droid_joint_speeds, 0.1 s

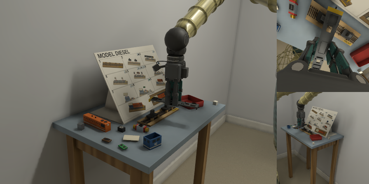R joints 125 52 39 136 -90 -60 -106, 510 -226 95, -1 0 -100, 1 -100 0, 34. Torso joints 672. Camera 268 616 395, 40 -86 -30, -90 -43 1

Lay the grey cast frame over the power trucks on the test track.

[0.04, 0.00, -0.02, -0.05, 0.01, 0.00, 1.15, 0.77, -0.006]
